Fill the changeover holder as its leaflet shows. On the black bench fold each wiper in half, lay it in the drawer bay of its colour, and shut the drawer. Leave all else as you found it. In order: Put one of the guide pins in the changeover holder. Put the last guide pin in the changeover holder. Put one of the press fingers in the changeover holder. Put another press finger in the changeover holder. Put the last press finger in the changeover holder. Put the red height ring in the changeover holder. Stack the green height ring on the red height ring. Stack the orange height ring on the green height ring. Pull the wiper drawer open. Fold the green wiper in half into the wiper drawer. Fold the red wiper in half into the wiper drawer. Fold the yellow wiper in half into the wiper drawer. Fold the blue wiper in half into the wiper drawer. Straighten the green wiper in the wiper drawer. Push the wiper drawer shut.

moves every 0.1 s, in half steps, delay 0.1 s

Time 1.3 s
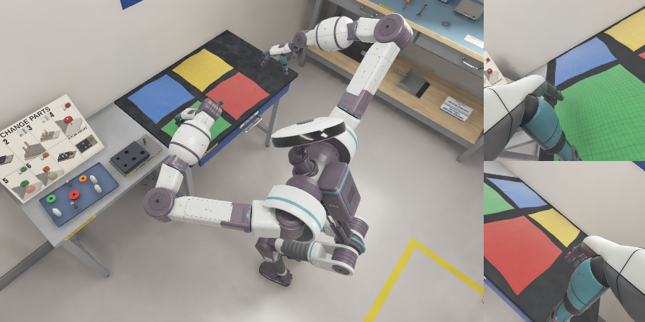C557 R565799599499600500413499549119t521486652i530630654m506630655e660684524 L459814497500600499587500451119t522514652i530370654m506370654e442781378

hold
B504502500
B515506500
B529512500
B542518500
B550522500
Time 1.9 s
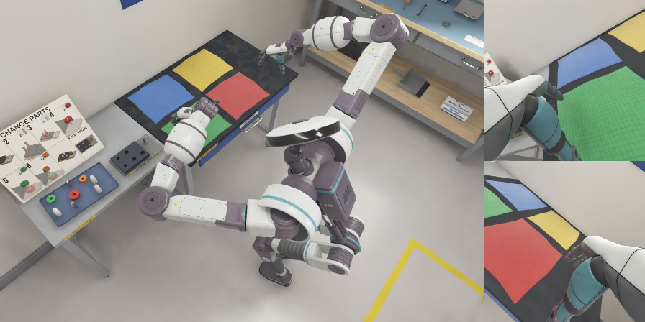C557 R558799600499600500413499549119t521486652i530630654m506630655e654685525 L452813497499600499587501451119t522514652i530370654m506370654e436781379

B554524500
B553523500
B547520500
B537515500
B523510500
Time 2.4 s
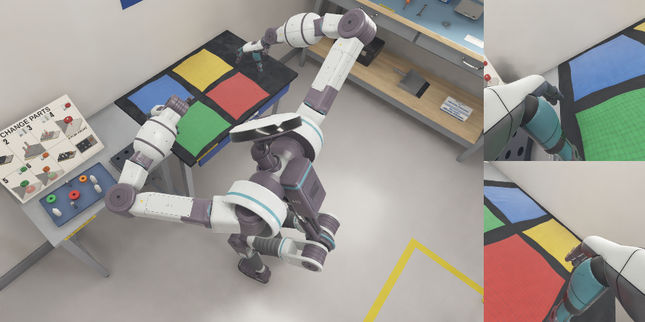C557 R527799603500600500413500549119t521486652i530630654m506630655e625684528 L421815500500600499587500452119t522514652i530370654m506370654e407781381

B509504500
hold
hold
hold
hold
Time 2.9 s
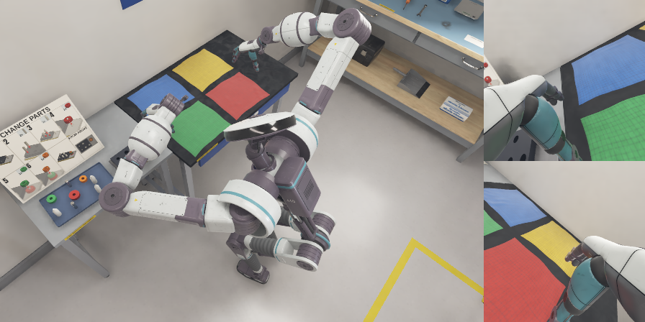C557 R525799603499600500413499549119t521486652i530630654m506630655e619684528 L419814501499600499587500451119t522514652i530370654m506370654e401781382

hold
hold
hold
hold
hold
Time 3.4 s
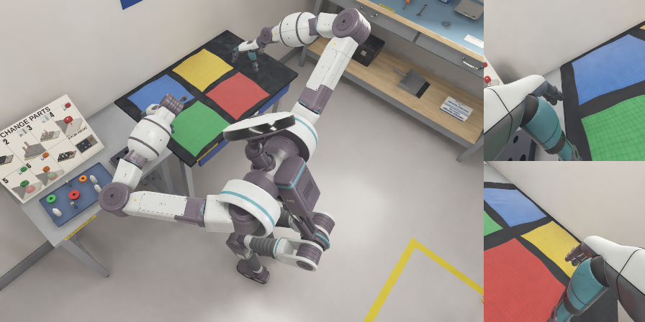C557 R524799604499600500413499549119t521486652i530630654m506630655e619684528 L418814501500600499587500452119t522514652i530370654m506370654e401781382

L498500500
L498490498t500497501i500503501m500504500
L498476496500498500500t500493501i500507501m500507500
L498458494t500490501i500510501m500510500
L494446492500498500500t500489500i500511500m500511500
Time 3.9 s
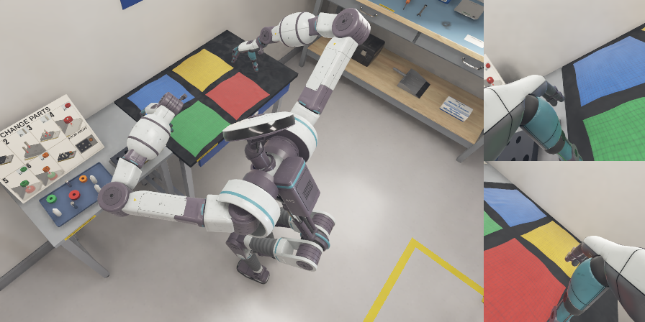C557 R524799604499600500413499549119t521486652i530630654m506630655e619684528 L417811500500600499588500452113t522509653i530376655m506375654e401780382

L489440485502496500500t500490500i500510500m500511500e496466490
L481442475t499489500i500510500m500511500
L472456463500496500500t499489500i500510500m500511500
L464472450500496498500t500488500i500511500m500511500
L457488442500494498500t500489500i500511500m500512500
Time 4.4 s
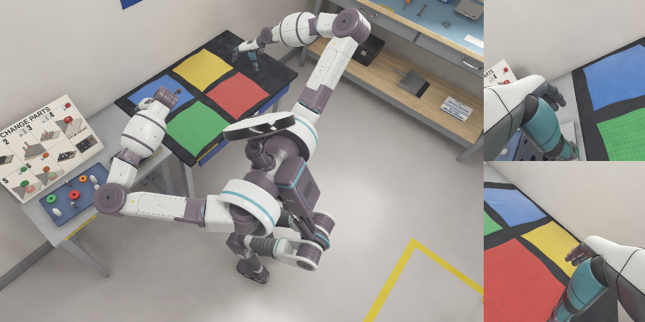C557 R524799604499600500413499549119t521486652i530630654m506630655e619684528 L413797494500600500589500455080t521492653i530392655m506392654e400773378

L451496436t500489500i500511500m500512500e497498428
L449500432498496500500t500490500i500511500m500512500e499496426
L449500432498496502500t500491500i500511500m500511500e501498424
L451500432500496500500t500491500i500505500m500505500e505502426
L449500432500496500500t500493500i500505500m500505500e507502424
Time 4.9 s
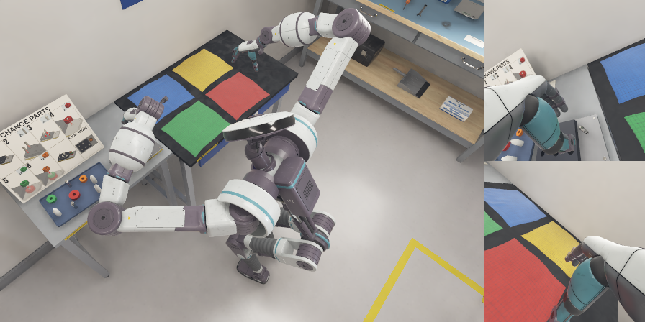C557 R524799604499600500413499549119t521486652i530630654m506630655e619685528 L400797477500600500591500458047t521477653i530409655m506410655e399773359

L449500432500496500500t501495499i500506499m500503499e509502426
L449500432500496500500t500501500i500502500m500501500e511502428
L449500432500496500500t500499500i500501500m500501500e513502429
L451500432500496500500t500492499i500505499m500502500e515502433
L451500432500494500500t502480495i500513496m500507498e517500435
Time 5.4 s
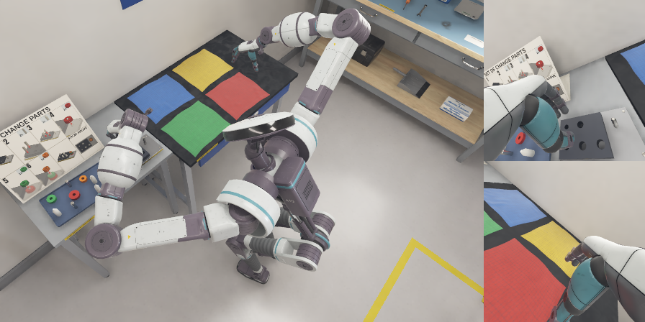C557 R524799604499600500413499549119t521486652i530630654m506630655e619685528 L387796459500600500592500462039t521472653i530413655m506413654e402774340

L449500434t500501500i500499500m499500500e519500439
L449500432500496500500t499506501e521500439
L449500432500496500500m500496501e523500439
L449500432500496502500e525498439
L451500432500496502500e525498443
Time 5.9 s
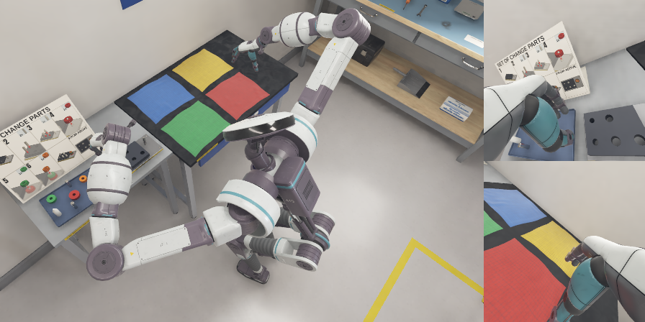C557 R524799604499600500413499549119t521486652i530630654m506630655e619685528 L374796441500600500594500465036t521470653i530414654m505413654e407774323

L451502432498496500500e522498449
L451500434500496500500e524498449
L449500434500496500500
L449500432500494500500
L449500432
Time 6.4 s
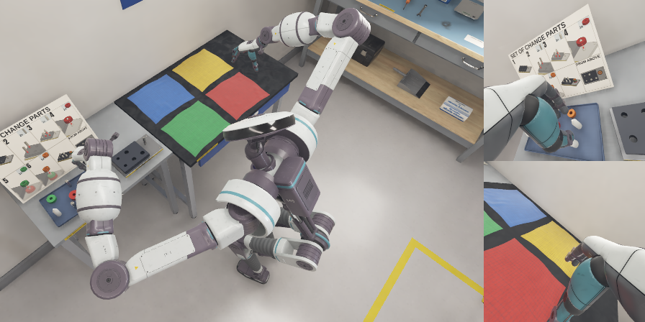C557 R524799604499600500413499549119t521486652i530630654m506630655e619684528 L360797424500600500595500469037t521470653i530413654m506413654e413773309

L451500434500496500500
L451508434500496500500e524496461
L453514436500496502500e524496463
L455524440e524500465
L456534444
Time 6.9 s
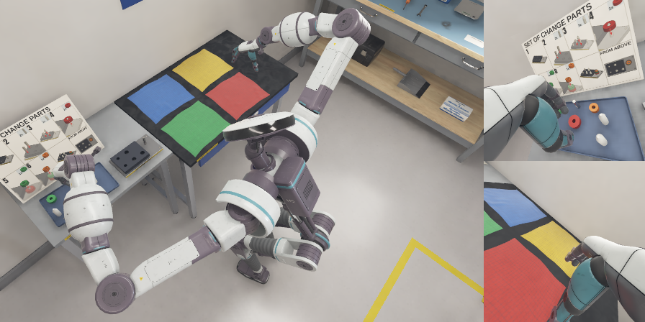C557 R524799604499600500413499549119t521486652i530630654m506630655e619685528 L348798407500600500596500472037t521470653i530413654m506413654e419773299

L460538450
L468534459
L477528469
L485518479
L492510490
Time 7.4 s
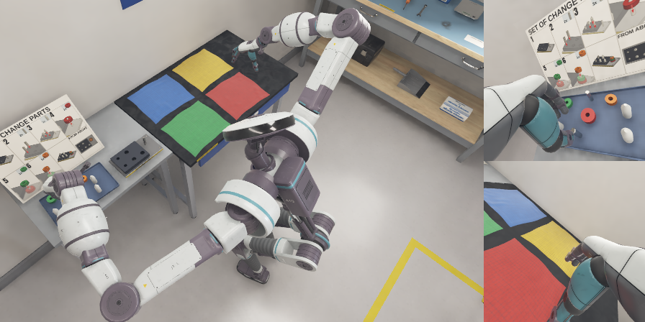C557 R524799604499600500413499549119t521486652i530630654m506630655e619685528 L339807396500600500596500472037t521470653i530413654m506413654e424775292

hold
hold
hold
L500504502
L502510502
L504516502
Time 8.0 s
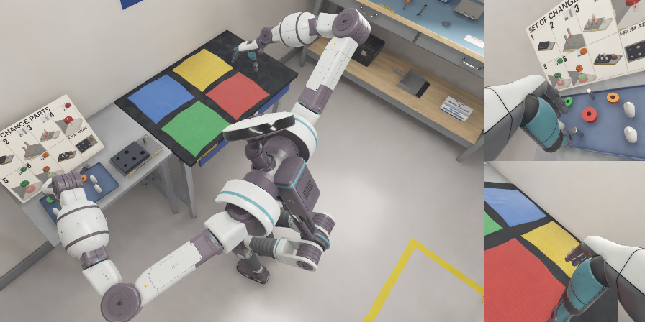C557 R524799604499600500413499549119t521486652i530630654m506630655e619685528 L339808395500600500596500472037t521470653i530413654m506413654e424775291

L504520502
L504526502
L504532502
L504534502
L502532502500498500500
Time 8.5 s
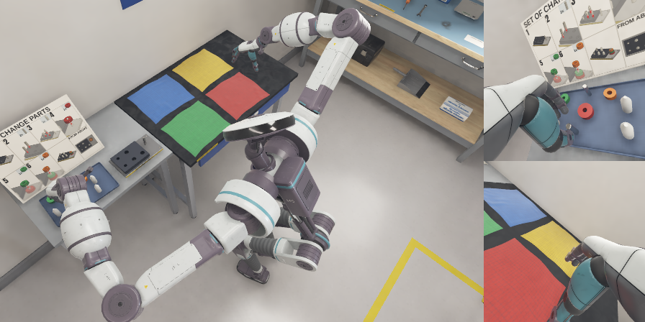C557 R524799604499600500413499549119t521486652i530630654m506630655e619685528 L340815396500600500596500472037t521470653i530413654m506413654e425777291

L502530500
L502526500
L500520500e500496500
L500512500
L500504498
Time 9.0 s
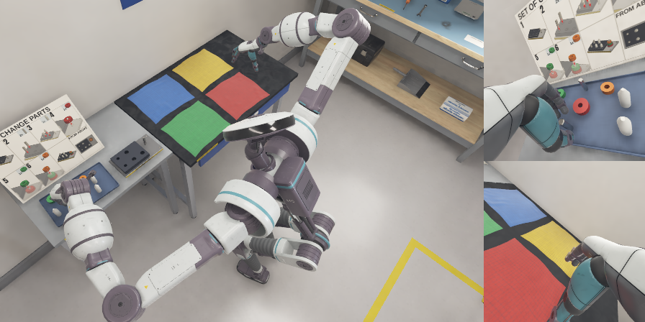C557 R524799604499600500413499549119t521486652i530630654m506630655e619685528 L340821396500600500596500473037t521470653i530413654m506413654e425779291

L500502498
hold
hold
L502502500t500499500i500501500m500501500
Lt500495500i500505500m500504500
L502500500
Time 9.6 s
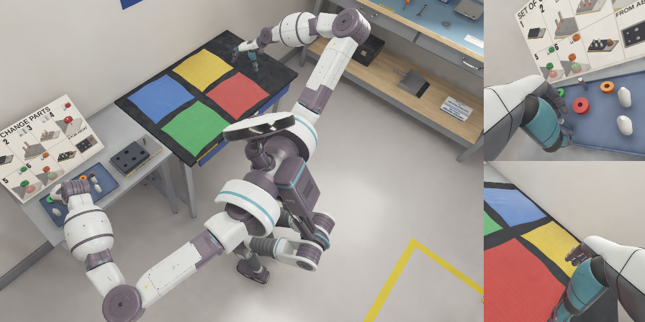C557 R524799604499600500413499549119t521486652i530630654m506630655e619684528 L340822396500600500596500473036t521470653i530414654m506413654e425778290

Li500505500m500504500
Lt500497500i500505500m500504500
Li500505500m500504500
Lt500497500i500505500m500504500
Lt500497500i500505500m500504500
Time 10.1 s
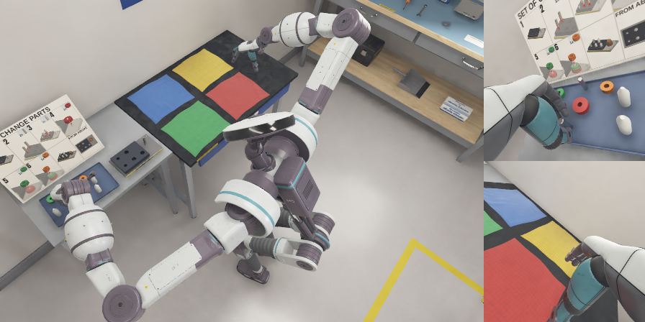C557 R524799604499600500413499549119t521486652i530630654m506630655e619684528 L340822396500600500596500473023t521464653i530422655m506420654e426778290

Lt500497500i500505500m500504500
Lt500497500i500505500m500504500
Lt500497500i500505500m500504500
Lt500497500i500505500m500504500
Lt500497500i500505500m500505500
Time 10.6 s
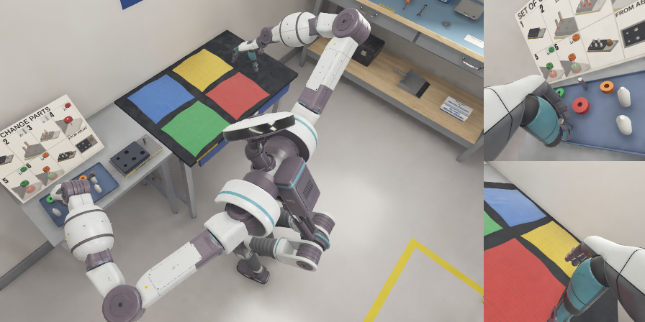C557 R524799604499600500413499549119t521486652i530630654m506630655e619684528 L340822396500600500596500473012t521460653i530429655m506426654e426778290

Lt500496500i500506500m500505500
Lm500505500
Lt500501500i500502499m499500500
Lt500494498i500504498m500501499
Lt501487496i500507497m500503498
